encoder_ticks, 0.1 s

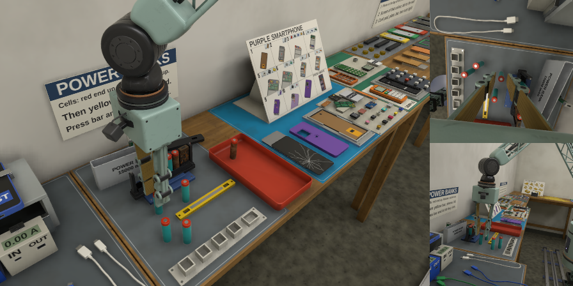R joints -38 43 91 0 46 129, 695 526 76, 0 0 -100, 100 -1 0, 35. Torso joints 155. Camera 249 767 597, 58 -54 -61, -67 -74 3
1611,2539,3079,2046,2574,3516,35,155

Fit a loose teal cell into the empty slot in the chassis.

1611,2539,3079,2046,2574,3516,0,155
